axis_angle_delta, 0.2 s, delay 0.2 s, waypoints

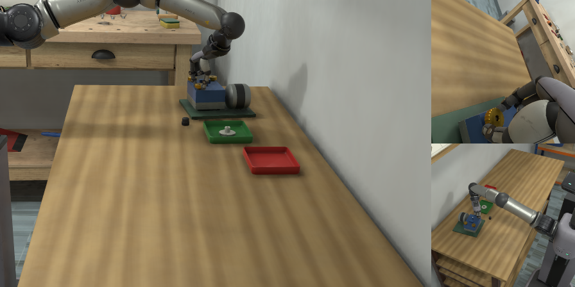R 101 -619 90, 2 0 -100, 72 70 1, 10, tips 14 24 104, 13 55 105, 6 38 53, -8 36 47. Base. Camera -1640 -605 549, 94 -4 -34, -2 -100 4

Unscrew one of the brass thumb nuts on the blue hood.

position: -0.1 -0.1 0.0; rotation: 0.02 0.04 -1.00 14.4; gripper: 1.2; thumb: 0.0 -0.2 0.0; index: 0.0 0.1 0.0; middle: 0.0 0.0 0.0; ring: 0.0 0.0 0.0
base: 0.0 0.0 0.0
